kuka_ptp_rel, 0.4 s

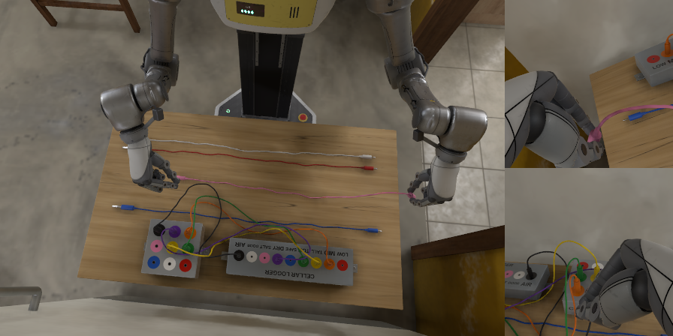R joints 6 13 -3 137 26 -91 44, 525 -206 181, 10 55 -83, 99 -17 0, 0, tips 17 45 135, 18 57 136, 7 48 74, -11 45 66. L joints -2 26 14 130 31 -92 20, 484 427 135, 3 -17 -98, -98 -17 0, 3, tips 16 -37 134, 17 -64 135, 7 -48 70, -11 -46 62. Torso joints 831. Base. Camera 748 27 1045, -31 -4 -95, -10 99 -1

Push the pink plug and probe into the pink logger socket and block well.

R: PTP_REL {A1 1.67, A2 3.98, A3 -9.11, A4 3.09, A5 -11.22, A6 -8.52, A7 -0.46}
R: GRIP(11.1)
R: SET_thumb({thumb_x -3.1, thumb_y -17.6, thumb_z 0.4})
R: SET_index({index_x -2.7, index_y 19.8, index_z 1.9})
R: SET_middle({middle_x 0.0, middle_y -0.3, middle_z 6.4})
R: SET_ring({ring_x 0.0, ring_y -1.3, ring_z 5.3})
L: PTP_REL {A1 0.03, A2 0.01, A3 -0.02, A4 -0.07, A5 0.00, A6 0.02, A7 -0.01}
L: GRIP(0.0)
